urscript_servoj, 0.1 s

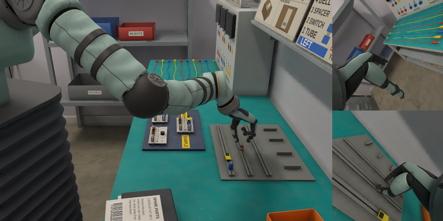R joints -11 54 8 87 42 -76 91, 314 -647 53, 0 0 -100, 36 -93 0, 12, tips 13 22 105, 13 56 106, 6 36 62. L joints 49 13 -21 96 53 -123 78, 554 82 255, 0 0 -100, -100 0 0, 81, tips 13 10 103, 18 -89 104, 3 -89 105. Torso joints 307. Base. Camera -488 -741 511, 83 36 -42, 39 -92 -2
servoj([-0.1974, 0.9443, 0.1405, 1.5258, 0.7375, -1.3189, 1.5884]) # right
rq_move(218) # right
set_thumb([0.013, 0.022, 0.105]) # right
set_index([0.013, 0.056, 0.106]) # right
set_middle([0.006, 0.036, 0.062]) # right
servoj([0.8535, 0.2186, -0.3728, 1.6709, 0.9245, -2.1449, 1.3570]) # left
rq_move(0) # left
set_thumb([0.013, 0.010, 0.103]) # left
set_index([0.018, -0.089, 0.104]) # left
set_middle([0.003, -0.089, 0.105]) # left
set_torso([0.307])
set_base([0.000, 0.000, 0.0000])

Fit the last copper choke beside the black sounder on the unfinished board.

servoj([-0.1907, 0.9374, 0.1321, 1.5104, 0.7248, -1.3045, 1.5841]) # right
rq_move(217) # right
set_thumb([0.013, 0.021, 0.105]) # right
